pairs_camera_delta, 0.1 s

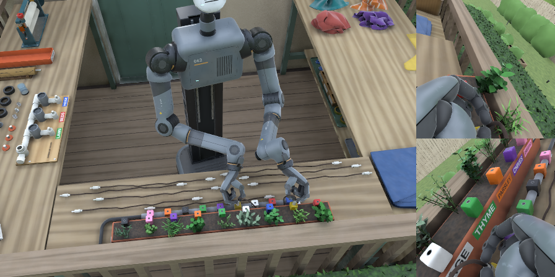R 125 268 1490, 51 86 0, -86 51 2, 0, tips 16 34 108, 25 54 109, 6 44 69, -13 41 61. L 341 246 1400, -21 97 -15, -97 -23 -13, 0, tips 17 -36 107, 25 -54 110, 6 -44 69, -13 -41 61. Base. Camera 1412, -3 -61 -80

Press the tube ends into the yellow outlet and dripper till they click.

R: position x=-3 y=-3 z=+1 rotation rx=+0.1 ry=+0.0 rz=+0.0 grip=+7 thumb thumb_x=+1 thumb_y=-5 thumb_z=+0 index index_x=+1 index_y=+10 index_z=+0 middle middle_x=+0 middle_y=+0 middle_z=+5 ring ring_x=+0 ring_y=-1 ring_z=+4 | L: position x=+0 y=-3 z=+2 rotation rx=+0.0 ry=+0.0 rz=-0.1 grip=+7 thumb thumb_x=+0 thumb_y=+7 thumb_z=+0 index index_x=+1 index_y=-10 index_z=-1 middle middle_x=+0 middle_y=+0 middle_z=+5 ring ring_x=+0 ring_y=+1 ring_z=+5 | base forward=+0 left=+0 turn_left=+0.0
